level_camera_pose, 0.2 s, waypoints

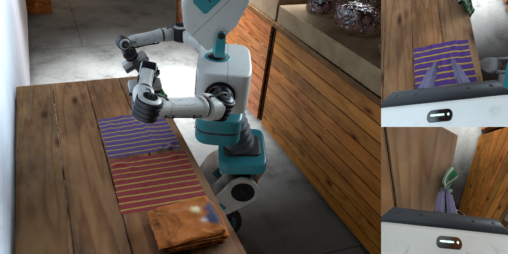R -157 1024 2038, 48 87 15, 82 -50 27, 3. L -161 933 1641, -16 87 47, 95 0 32, 46. Base. Camera 1864, 3 53 85, 100 -6 0
R461756760548587515582450527003 L460733660484587547595500532046 B500500500

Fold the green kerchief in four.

R454757757547587516582450527003
